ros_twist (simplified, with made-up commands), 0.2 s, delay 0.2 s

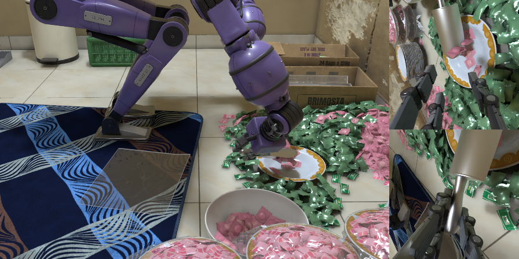R 434 -415 123, -27 59 -76, 17 -75 -64, 19. L 561 -219 167, 28 -73 -63, -49 46 -75, 50. Camera 276 -1444 745, 0 88 -47, 100 0 0

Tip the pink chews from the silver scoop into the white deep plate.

right_twist: {linear: {x: 0.000, y: 0.000, z: 0.000}, angular: {x: 0.00, y: 0.00, z: 0.00}}
right_gripper: {position: 0.000}
left_twist: {linear: {x: -0.006, y: -0.021, z: -0.018}, angular: {x: 0.30, y: -0.34, z: -0.46}}
left_gripper: {position: 0.050}
